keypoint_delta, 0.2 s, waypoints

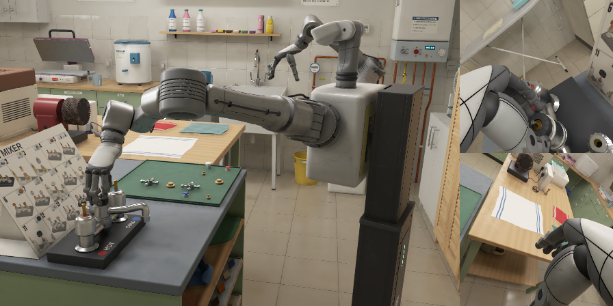R 231 227 1919, 0 100 0, -86 0 52, 104, tips 9 -10 133, 25 112 135, 7 113 135, -11 113 131. L -347 464 1132, -1 100 1, 16 -1 99, 36, tips 14 -24 134, 25 -76 135, 6 -76 135, -11 -43 71. Base. Camera 1464, 0 28 96, 100 -2 0

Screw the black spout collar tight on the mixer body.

R500500500500501500500501500 L500500502495499495510499502t500501500i500504500m500504500r500500500 B500500500
